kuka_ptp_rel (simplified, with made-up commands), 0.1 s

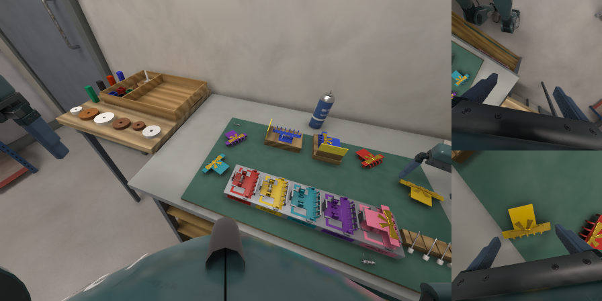R joints 98 85 -109 79 -87 79 -148, 383 -593 887, 0 0 -100, 62 78 0, 107. L joints 3 113 18 124 121 -94 38, 309 342 1105, 0 0 -100, 0 100 0, 110. Torso joints 381. Base. Head 0 46. Camera 110 0 1310, 70 0 -72, 0 -100 0

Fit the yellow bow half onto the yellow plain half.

R: PTP_REL {A1 -0.67, A2 -0.04, A3 -0.30, A4 0.07, A5 -0.09, A6 -1.23, A7 0.35}
L: PTP_REL {A1 0.08, A2 -0.07, A3 -0.05, A4 0.02, A5 -0.03, A6 -0.05, A7 0.00}
